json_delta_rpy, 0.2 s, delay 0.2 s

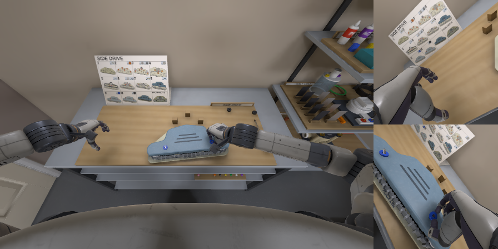R 437 -125 96, 1 0 -100, 88 47 1, 7, tips 18 31 107, 18 61 108, 6 45 63, -10 42 56, -22 42 51. L 421 371 154, 0 0 -100, -100 1 0, 77, tips 15 -1 124, 23 -92 126, 6 -93 125, -10 -40 66, -22 -39 60. Base. Head 0 54. Camera 123 0 675, 58 0 -81, 0 -100 0

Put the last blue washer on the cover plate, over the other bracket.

{"right": {"position": {"x": 0.1, "y": -0.5, "z": -4.0}, "grip": 0.00}}
